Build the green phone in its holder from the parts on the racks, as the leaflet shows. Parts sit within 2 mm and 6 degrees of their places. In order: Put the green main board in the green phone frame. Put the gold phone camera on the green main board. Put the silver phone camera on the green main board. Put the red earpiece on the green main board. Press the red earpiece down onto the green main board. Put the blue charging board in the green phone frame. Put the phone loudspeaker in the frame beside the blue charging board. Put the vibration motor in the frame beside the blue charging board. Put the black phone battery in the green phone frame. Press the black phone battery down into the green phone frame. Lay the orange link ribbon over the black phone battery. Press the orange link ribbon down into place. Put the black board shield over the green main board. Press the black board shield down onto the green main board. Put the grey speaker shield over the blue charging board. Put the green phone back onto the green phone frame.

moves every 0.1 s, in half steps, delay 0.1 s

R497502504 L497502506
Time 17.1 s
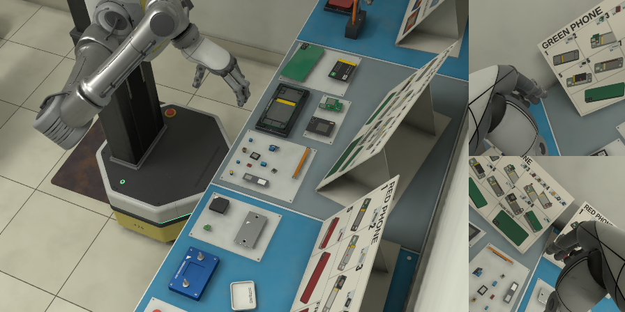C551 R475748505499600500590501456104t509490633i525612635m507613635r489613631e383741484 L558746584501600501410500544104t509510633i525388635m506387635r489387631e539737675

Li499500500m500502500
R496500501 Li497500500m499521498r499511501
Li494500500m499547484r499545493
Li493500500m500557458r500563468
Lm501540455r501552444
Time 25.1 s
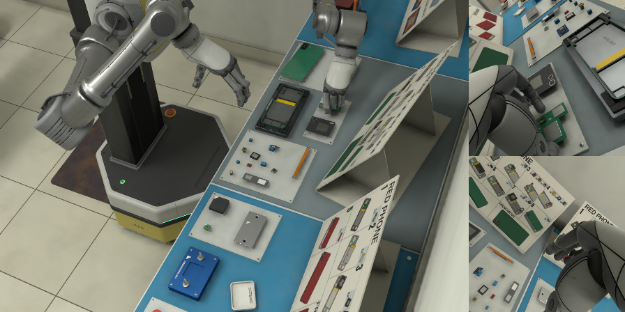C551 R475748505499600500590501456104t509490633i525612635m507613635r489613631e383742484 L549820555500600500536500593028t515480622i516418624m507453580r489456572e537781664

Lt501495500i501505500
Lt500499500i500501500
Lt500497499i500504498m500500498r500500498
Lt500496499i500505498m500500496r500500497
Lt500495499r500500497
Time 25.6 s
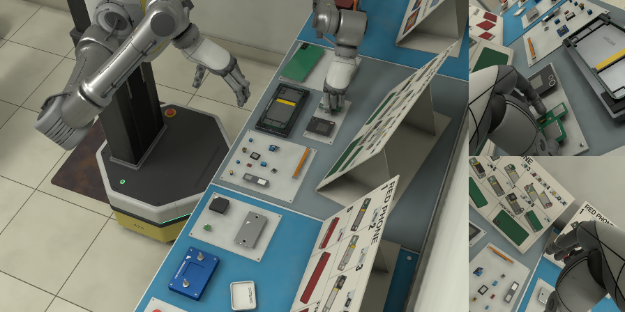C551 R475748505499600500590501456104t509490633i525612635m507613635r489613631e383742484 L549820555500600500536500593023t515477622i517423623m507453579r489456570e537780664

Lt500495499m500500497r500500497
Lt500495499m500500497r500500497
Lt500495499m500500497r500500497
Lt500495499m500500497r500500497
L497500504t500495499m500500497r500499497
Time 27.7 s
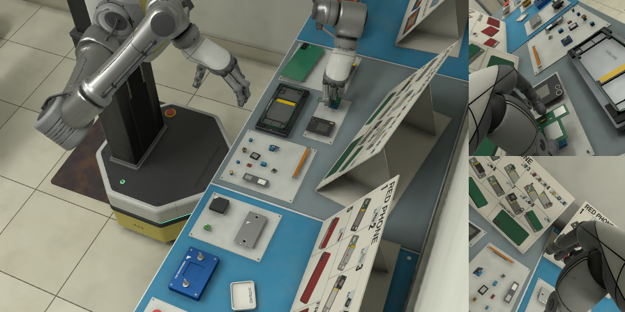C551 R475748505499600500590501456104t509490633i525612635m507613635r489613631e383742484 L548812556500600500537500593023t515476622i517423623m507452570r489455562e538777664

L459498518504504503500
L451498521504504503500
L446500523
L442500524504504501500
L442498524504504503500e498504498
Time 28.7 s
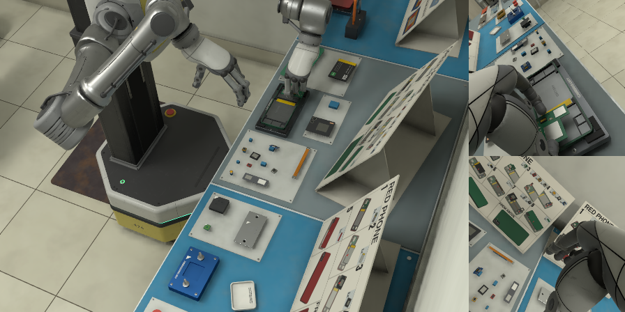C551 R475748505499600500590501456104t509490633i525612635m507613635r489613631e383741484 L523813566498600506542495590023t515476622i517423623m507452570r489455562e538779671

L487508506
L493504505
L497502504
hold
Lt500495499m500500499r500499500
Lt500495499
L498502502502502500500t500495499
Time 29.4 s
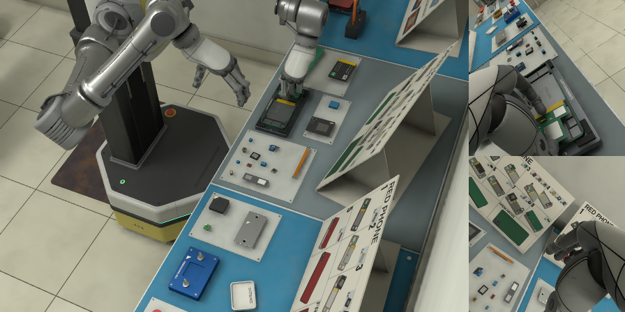C551 R475748505499600500590501456104t509490633i525612635m507613635r489613631e383741484 L521815566497600507543495590023t515476622i517423623m507452570r489455562e538780671

L498506502506502501500t500495499
L498506502t500495499
L498506502t500495499
L497506504t500495499
L497504504t500495499
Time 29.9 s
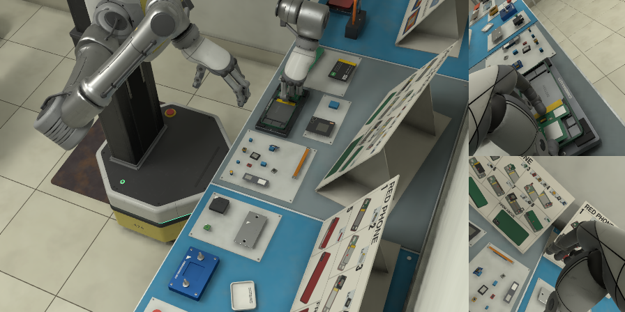C551 R475748505499600500590501456104t509490633i525612635m507613635r489613631e383741484 L521816566497599510543492590023t515476622i517422623m507452569r489454562e538780670

Lt500495499
L498504502t500495499
Lt500495499
Lt500495499
Lt500495499
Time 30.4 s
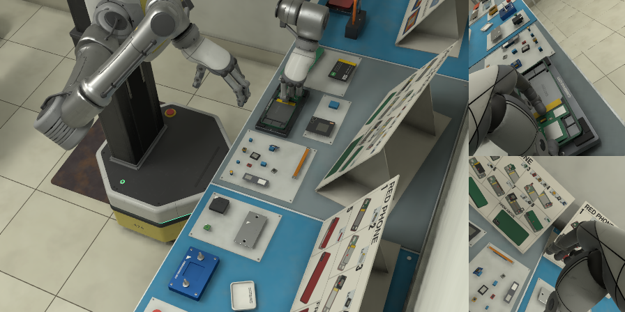C551 R475748505499600500590501456104t509490633i525612635m507613635r489613631e383741484 L521817566497599510543492590023t515476622i517423623m507452569r489454562e538781670

Lt500495499
Lt500495499
Lt499495499
Lt499495499
Lt499495499
Lt499495499
Lt499495499
Lt499496500i500503500
Lt500499500i500501500
Lt500501500i500499500
hold
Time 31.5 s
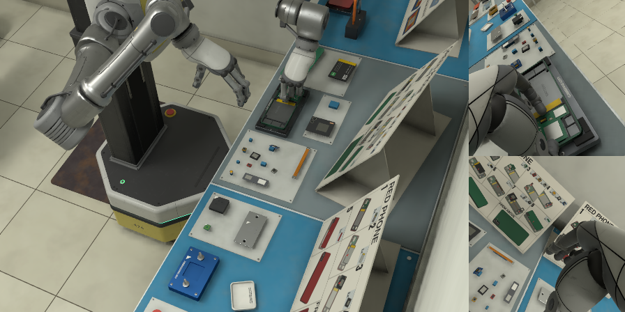C551 R475748505499600500590501456104t509490633i525612635m507613635r489613631e383741484 L521817566497599510543493590023t515476622i517422624m507452569r489454562e538781670

Lt500502500
Lt499504500i499496500m500501504r500501504
Lm500501507r500501506
Lm500501508r500502507
Li500499500m500500506r500501505
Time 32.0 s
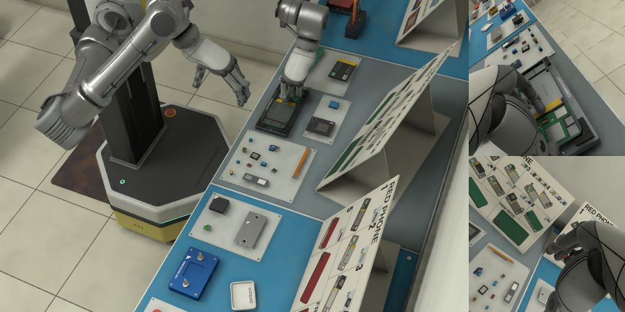C551 R475748505499600500590501456104t509490633i525612635m507613635r489613631e383741484 L521817566497599510543493590028t515480622i516419623m507453573r489455566e538781670

hold
Lm500500502
Lr500500501
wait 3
L497498504t500499500i500502500
L499494504t501496500i501505500
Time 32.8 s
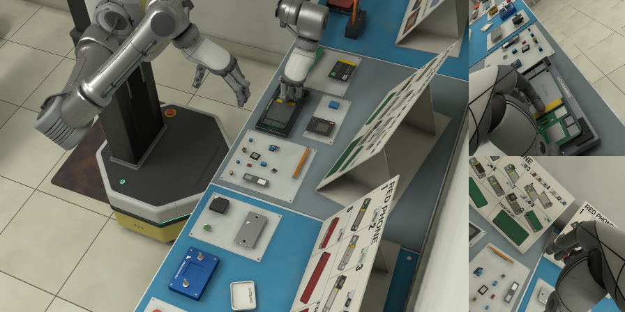C551 R475748505499600500590501456104t509490633i525612635m507613635r489613631e383741484 L521817566497599510543493590029t515481622i516418623m507453580r489456571e538781670

L499492504498500500500
L497496508492500497500t501496500i501505500
L494498513488500496500t500496500i500505500
L496500514488500496500i500505500
L496502512490500497500t500496500i500505500
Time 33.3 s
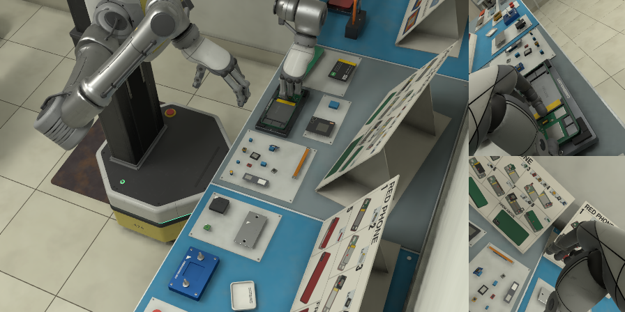C551 R475748505499600500590501456104t509490633i525612635m507613635r489613631e383741484 L520815568499600504543497590019t516475622i517426623m507453580r489456571e538782673

L497504508t501496500i501505500
L497504506496500499500t501496500i501505500
Lt501496500i501505500
Lt501496500i500505500
Lt501496500i500505500
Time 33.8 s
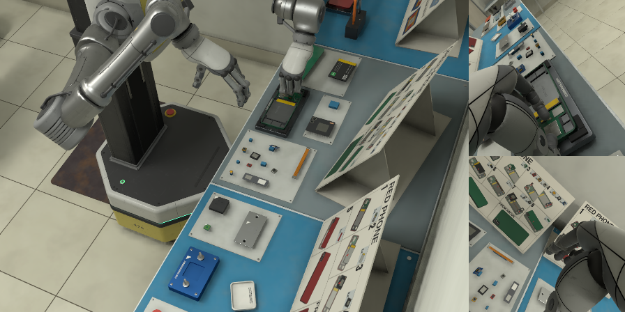C551 R475748505499600500590501456104t509490633i525612635m507613635r489613631e383741484 L520816568500600499543501590010t516469622i519433624m507453580r489456571e538784677

Lt500496500i500505500
Lt501496500i501505500
Lt501496500i501505500
Lt501496500i501505500
Lt500496501i500505500
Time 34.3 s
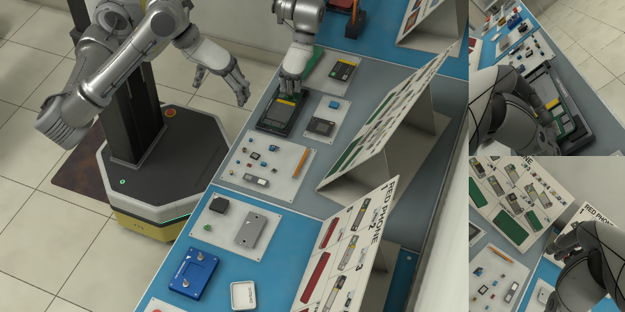C551 R475748505499600500590501456104t509490633i525612635m507613635r489613631e383741484 L520816569500600499543501590000t518463622i520440624m507453580r489456571e538784677

Lt501496501
L498502502t501495500
L499502496t501494500
L497504492t501496498i501504498r500500499
L497506493t500495498i501506497m500500497r500500497
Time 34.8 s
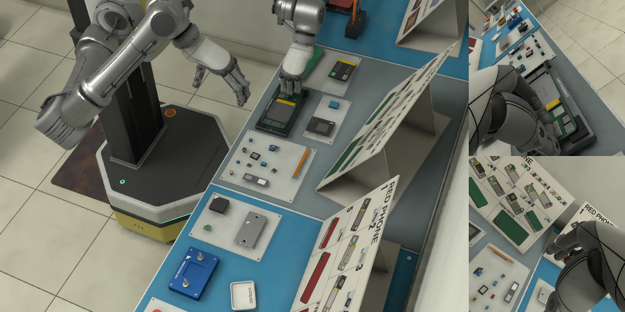C551 R475748505499600500590501456104t509490633i525612635m507613635r489613631e383741484 L520816568500600499543501590000t518457623i519443624m507453580r489456571e538784676

L498506500t500495498r500500497
L497506504m500500496r500500497
L497506504m500500497r500500497
L498506502m500500497r500500497
L500506502m500500497r500500497
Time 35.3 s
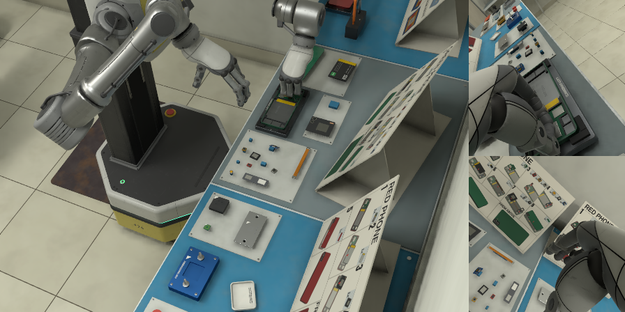C551 R475748505499600500590501456104t509490633i525612635m507613635r489613631e383741484 L520818567500600499543501590000t518457623i520445624m507453575r489456566e537785676

Lm500500497r500499497
Lm500500497
L497506504m500499497r500499498
Lr500499499
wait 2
Rm500499500
Ri497500500m499484499r500491501
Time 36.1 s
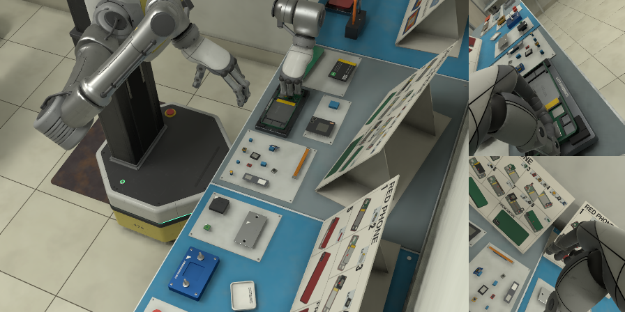C551 R475748505499600500590501456104t509490633i525612635m507613635r489613631e383741484 L520818567500600499543501590000t518457622i520445623m507452570r489454562e537785676

Ri494500500m498457486r499460495
Ri493500499m500442461r500434467
Ri495500499m501456450r500446446
Rm502481463r502475453
Rr501497474
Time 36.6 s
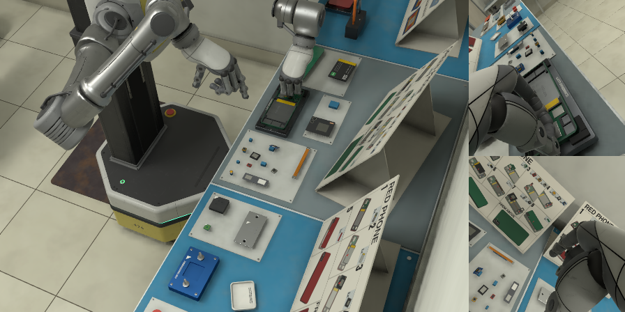C551 R475748505499600500590501456074t509490633i517612634m506549590r488544588e383741484 L520818567500600499543501590000t518457622i520445623m507452570r489454562e537785676

Rm500499495
Rr500500496
Rm500500499r500500498
Rt500502501i499498501
R497506504t501506501i500491502 L499502504
R499512504t502509501i500487502 L499496504
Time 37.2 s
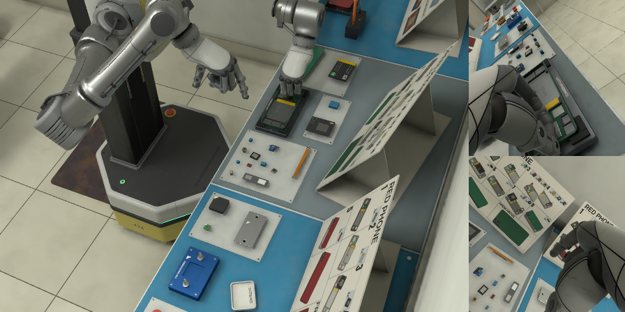C551 R475748505499600500590501456073t509490633i516612634m506547580r489543571e383741484 L520818567500600499543501590000t518457622i520445623m507452570r489454562e537785676

R501526506t502510500i500487500 L499486506
R503540508i500490498 L501472506
R504554513i500491494 L510468514498500500500t500498498i500502498m500500501
R506564515t501502499i500491492 L523474523496500501500t498509500i499489500m500501505r500501504
R508570515t501505499i500491490 L534484531495500503500t497519500i498479500r500501506
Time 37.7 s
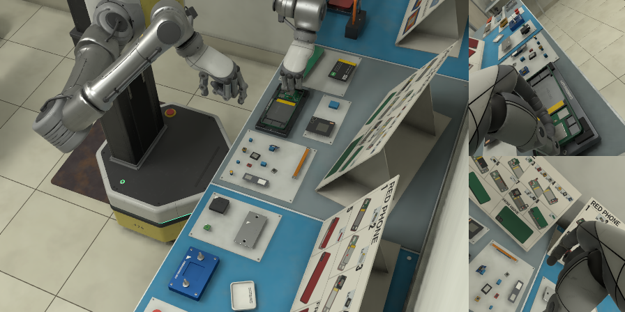C551 R477757507499600500590501456051t511502634i517592633m506547580r489543571e381744484 L522813568500600499543501590000t518457622i520445624m507452570r489454562e538782677

R508570515t502509496i500491494 L538492532495500503500t497522500i498481500m500501508r500501506
R506570513t502510493i500490497 L538494532493500503500i498484500r500501505
R506568513t502510490i501490499 L536496531493500503500m500500505r500501504
R506568515t502509492i501489500 L538496532493500503500
R506570515t502510495i501489500 L540496532493500503500
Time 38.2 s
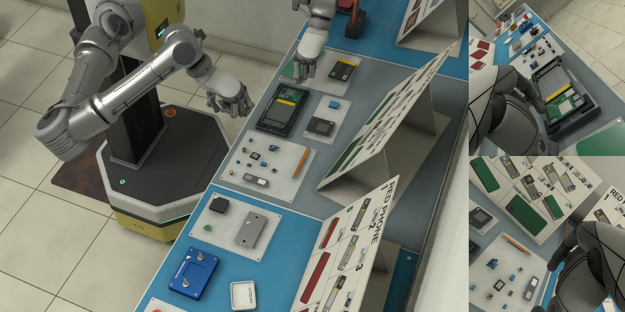C551 R480776510499600500590501456030t513515627i517576624m506547580r489543571e380751483 L532810576497600493543507590027t515479622i517419624m507453579r490456571e539782687

R508570515t502508499i501495500 L540496532493500503500
R508568515t501507500i501495500 L540498532493500503500
R506570513t501506500 L540498532493500503500
R506570513t501506500 L538496534495500503500
R506568513t501505500 L538496532495500503500
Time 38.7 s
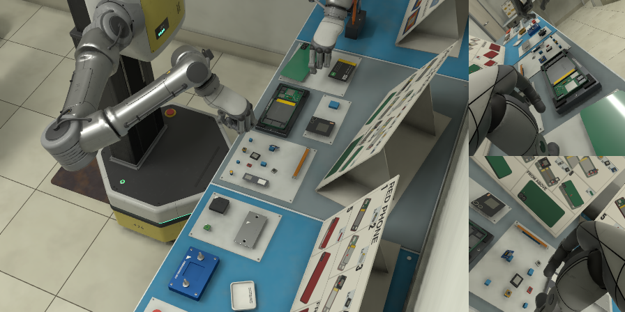C551 R482796514499600500590501456013t516527622i519565624m507547580r489543571e382759482 L543809584494599487543515589028t515480622i517418624m507453581r489457572e538783696

R508564513t501505500 L538496532493500503500
R507558511t501505500 L534496529494500501500
R505550511t500501500 L527496522496500501500e501498490
R503536507t500503499i500496498m500500499r500500499e532548502 L518498517
R501522504t500502500i499500500m500500501r501500500 L510498512498498500500
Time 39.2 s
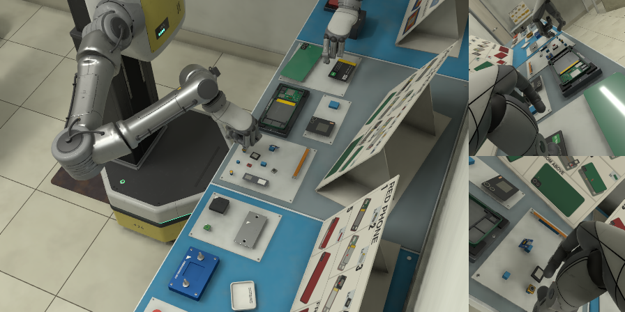C551 R485812517499600500590501456005t517535622i519565624m507547580r489543571e385769482 L553807591491598482543520588028t515480622i517418624m507453581r489457572e537782702

R497510504t500502500i500498499m500500501r501500500
R497502504t500504499i501496498m500500498r500500498 L499498504500500500500
Rt500501500i500501500m500501500r499500500
R498500500m500500501
Rt500499501
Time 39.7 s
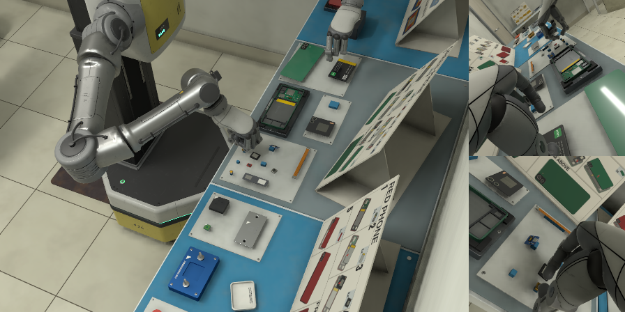C551 R485816517499600500590501456000t518538621i519562622m507547579r489543570e386772482 L555807592491598481543521588028t515480622i517418624m507453581r489457572e537782703

hold
L498500502
R495498503
hold
hold
hold
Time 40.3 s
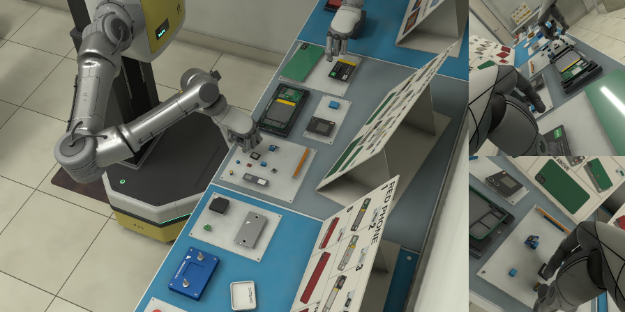C551 R485815517499600500590501456002t517537622i519565624m507547580r489543571e385771482 L555807592491598481543521588028t515480622i517418624m507453581r489457572e537782702

R498502500
hold
R498506500
R496508499
R496508499500502498500
R498508500
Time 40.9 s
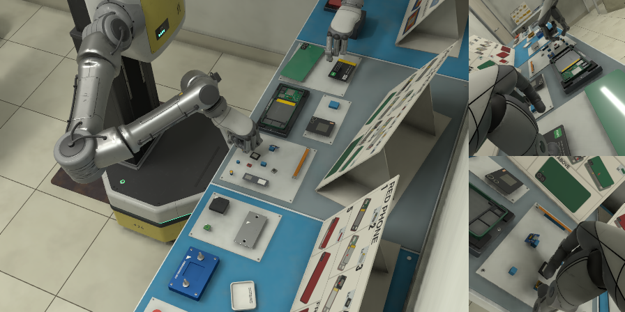C551 R485817517499600500590501456002t517537622i519565624m507547580r489543571e385772482 L555807592491598481543521588028t515480622i517418624m507453581r489457572e537782702

R498508500
R498508500
R496506499
hold
R498500502
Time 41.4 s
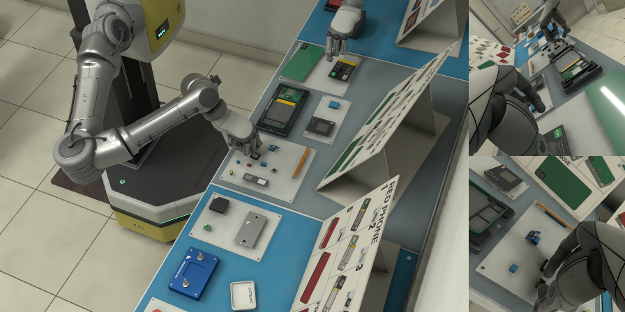C551 R485819516500600500590500456002t517537622i519565624m507547580r489543571e384772483 L555807592491598481543521588028t515480622i517418624m507453581r489457572e537782702

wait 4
R496502501
hold
hold
Rt500502500i500499500
Rt501505500i500495500
Rt501505500
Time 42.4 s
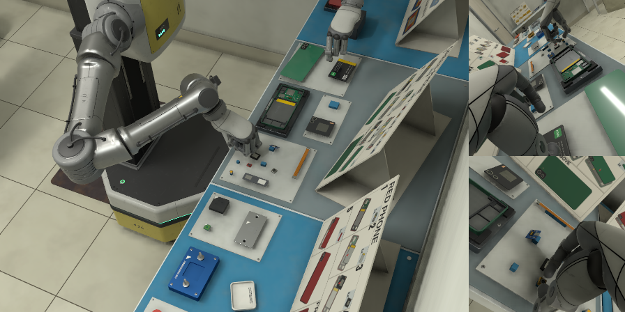C551 R484819516500600500590500456001t518538622i519564624m507547580r489543571e384772483 L555807592491598481543521588028t515480622i517418624m507453581r489457572e537782702

Rt501505500i501495500
Rt500501500i500499500
Rt500504498i500497498m500500499
Rt501505497i501495497m500500496r500500497
hold
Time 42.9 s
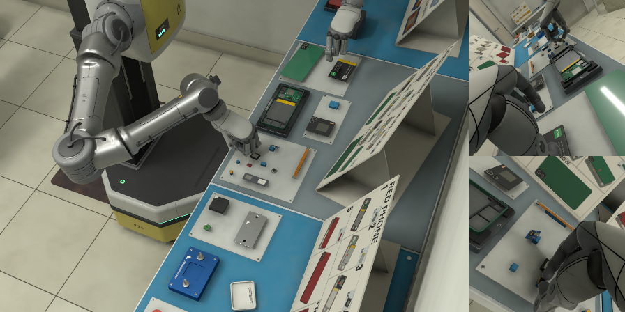C551 R484819516500600500590500456000t518541623i519561624m507547580r489543571e384772483 L555807592491598481543521588028t515480622i517418624m507453581r489457572e537782702

Rt501506498i501494497m500500496r500500497
Rm500500497r500500497
Rm500500497r500500497
Rm500500497r500501497
R498498502
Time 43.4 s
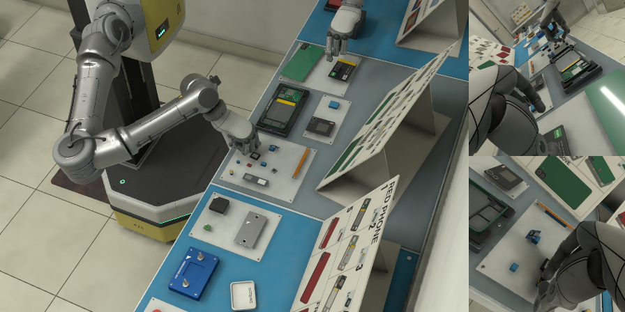C551 R484819516500600500590500456000t518541623i519561624m507547574r489543565e384772483 L555807592491598481543521588028t515480622i517418624m507453581r489457572e537782702

R500494502m500500497r500501498
R499490504
R499488504m500501498r500501498
R499486506
R501486508
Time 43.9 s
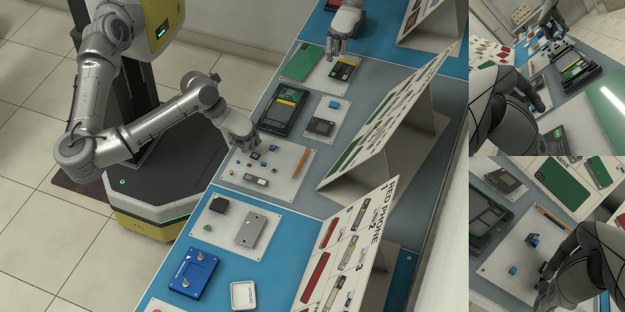C551 R485817517500600500590500456000t518541623i519561624m507547570r489545562e385772482 L555807592491598481543521588028t515480622i517418624m507453581r489457572e537782702

R506486517
R512484526
R521486539500502498500
R525490550
R526494556
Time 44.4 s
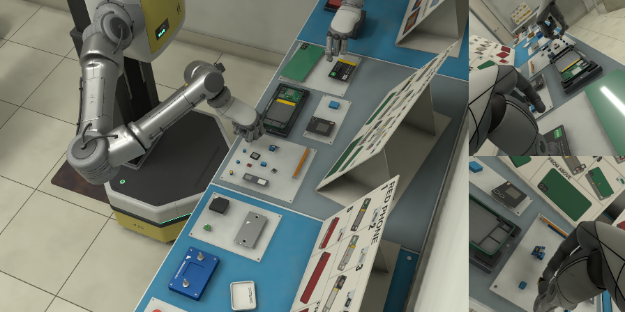C551 R489813524501600500589500455000t518541623i519561624m507548570r489545562e392773482 L555807592491598481543521588028t515480622i517418624m507453581r489457572e537782702

R526496558500502498500
R526498558
R526498558
R528498557500500498500e587534528
R528500557500502498500
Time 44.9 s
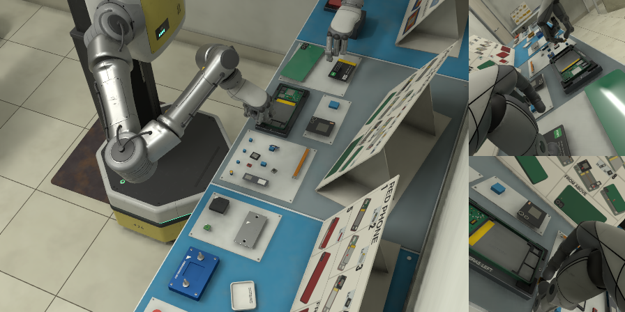C551 R497812539502600500589499454000t518541623i519561624m507548570r489545562e413779485 L555807592491598481543521588028t515480622i517418624m507453581r489457572e537782702

R528502557
R528500557500502498500e574506531
R528502557e569492528
R528502559500500498500e567482528
R528502559500500498500e564480531
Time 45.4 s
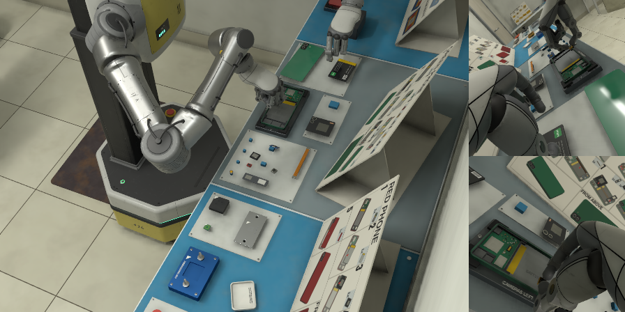C551 R505813553503600500588498452000t518541623i519561624m507548570r489545562e434781492 L555807592491598481543521588028t515480622i517418624m507453581r489457572e537782703

R527502554500502498500e560480531
R522502546e547480527
R515504534
R510504528e524496516
R507506523
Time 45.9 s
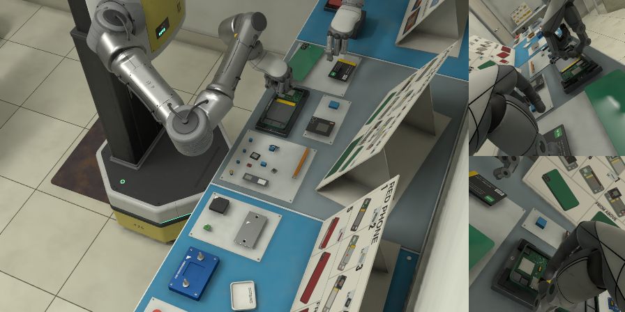C551 R512813565504600500587497451000t518541623i519561624m507548570r489545562e449774500 L555807592491598481543521588028t515480622i517418624m507453581r489457572e537782703

R506504517e513494508
R502506512e506490503
R499506508
R497504506
hold
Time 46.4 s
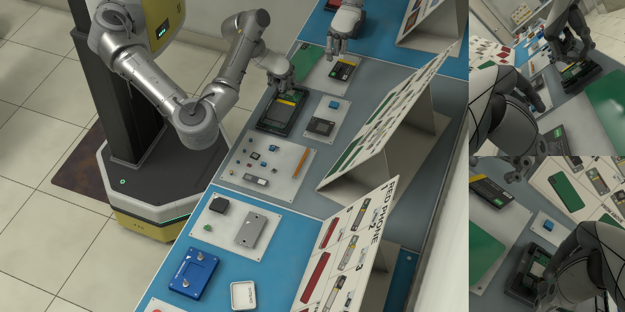C551 R514815569504600500587497451000t518541623i519561624m507548570r489545562e453770502 L555807592491598481543521588028t515480622i517418624m507453581r489457572e537782703

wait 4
R495502503
hold
hold
hold
R500502500503500507500i501495498
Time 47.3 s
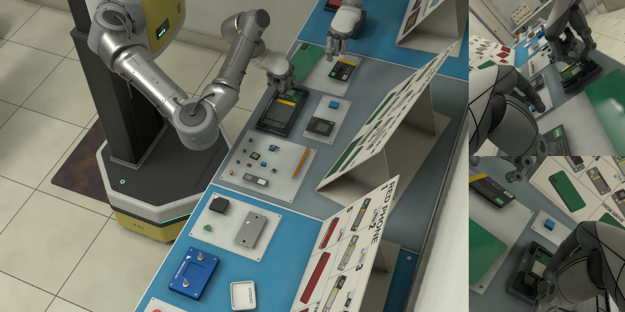C551 R514815569504600500587497451000t518541623i519561624m507548570r489545562e453771502 L555807592491598481543521588028t515480622i517418624m507453581r489457572e537782703

R500504500506500513500t501505498m500500501
R500504500508500517500r500500501
R502504502509498521500m500500502
R502504502508498517500i501496498r500500502
R500504500507500511500t500504499
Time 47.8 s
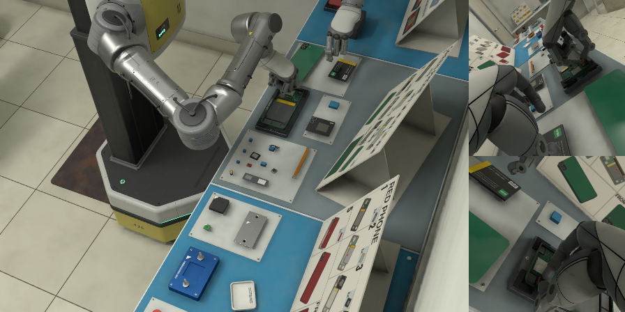C551 R514816569490599507587512452000t518542622i519562624m507548571r489545563e453771503 L555807592491598481543521588028t515480622i517418624m507453581r489457572e537782703

R498504500503500507500m500500501
Ri500496498m500500501r500499501
R498502502m500500501
hold
Rm500500501
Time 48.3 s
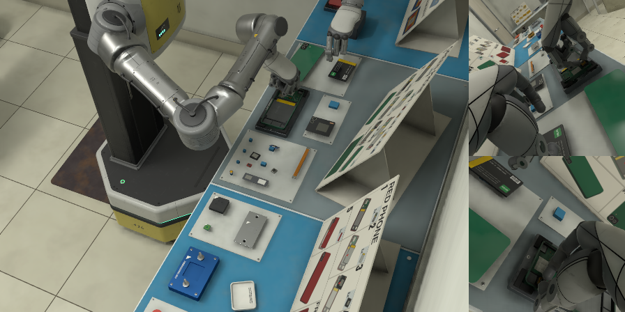C551 R514817569486599508586517453000t518542623i519562624m507548572r489545565e453771503 L555807592491598481543521588028t515480622i517418624m507453581r489457572e537782703

hold
hold
hold
R495500503
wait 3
R495502503
hold
hold
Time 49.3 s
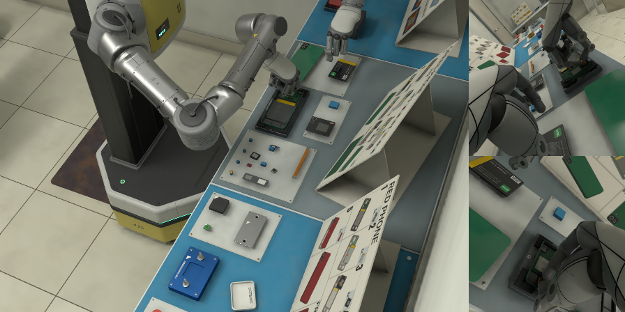C551 R514817569486599508587517453000t518542623i519562624m507547573r489544565e453771503 L555807592491598481543521588028t515480622i517418624m507453581r489457572e537782703

Rt500503499i500497499
Rt500501500i500499500
Rt500499500i500501500
hold
Rt500498500i500501500
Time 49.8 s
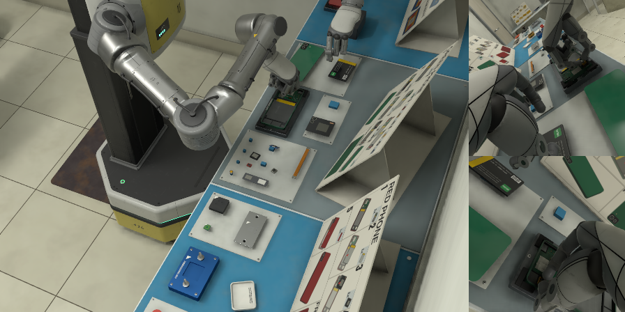C551 R514817569486599508587517453000t518542623i519562624m507547573r489544565e453772503 L555807592491598481543521588028t515480622i517418624m507453581r489457572e537782703

Rt500496500i500502500m500500502r500499502
Ri500501500r500499504
Rm500500502r500499505
Rm500500502r500500504
Rm500500502
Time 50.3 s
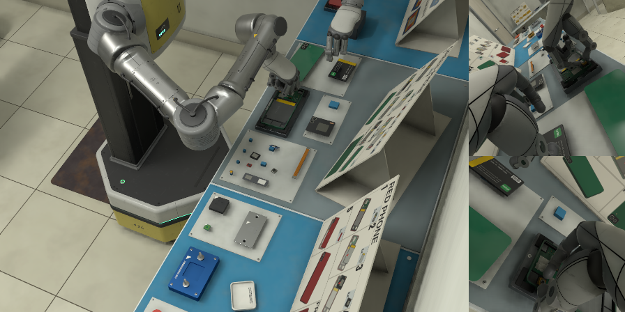C551 R514817569486599508587517453002t517538623i519564624m507547575r489543569e453772503 L555807592491598481543521588028t515480622i517418624m507453581r489457572e537782703

Rm500500502
Rt500501499m500500502r500500501
Rm499500502
R498500502m499500502
R498498502m500500502
R497494504
R497492508
